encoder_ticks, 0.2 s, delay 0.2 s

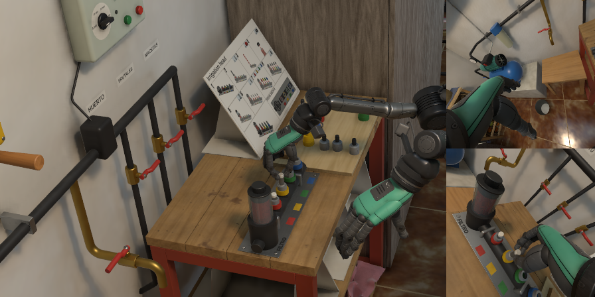R joints 28 22 -14 95 20 -74 12, 582 -227 866, 2 0 -100, 100 7 2, 7, tips 15 34 124, 24 58 125, 6 54 125, -10 42 56, -22 41 52. L joints 55 86 -36 132 67 -81 55, 428 305 1075, 0 0 -100, -99 -17 0, 96, tips 15 12 123, 21 -106 124, 4 -106 125, -13 -107 122, -28 -104 102. Torso joints 283. Base. Camera 594 1346 1970, 7 -84 -54, -99 -1 -11
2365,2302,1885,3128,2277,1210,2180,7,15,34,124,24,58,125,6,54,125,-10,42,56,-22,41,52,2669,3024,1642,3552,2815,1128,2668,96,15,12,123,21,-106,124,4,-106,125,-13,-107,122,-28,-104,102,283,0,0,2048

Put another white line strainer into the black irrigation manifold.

2353,2298,1881,3109,2272,1240,2178,0,15,41,122,23,53,124,6,51,123,-10,42,56,-21,41,52,2669,3024,1642,3553,2815,1128,2668,96,15,12,123,21,-106,124,4,-106,125,-13,-107,122,-28,-104,102,283,0,0,2048
